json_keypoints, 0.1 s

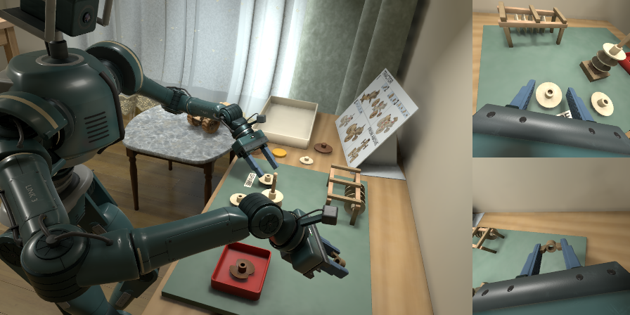R 684 -266 1012, 75 24 -61, 24 -97 -9, 37. L 539 178 919, 66 -48 -58, -59 -81 0, 62. Base. Camera 520 -787 1527, -7 85 -51, 99 13 7
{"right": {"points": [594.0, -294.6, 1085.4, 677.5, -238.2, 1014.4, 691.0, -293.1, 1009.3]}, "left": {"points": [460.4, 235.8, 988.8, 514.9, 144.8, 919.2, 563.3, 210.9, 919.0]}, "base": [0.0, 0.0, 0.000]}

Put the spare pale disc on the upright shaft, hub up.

{"right": {"points": [594.0, -294.9, 1085.3, 678.7, -243.2, 1013.8, 689.8, -288.7, 1009.6]}, "left": {"points": [461.2, 234.5, 982.8, 527.5, 159.8, 913.1, 552.3, 193.6, 913.1]}, "base": [-0.2, 0.3, 0.000]}
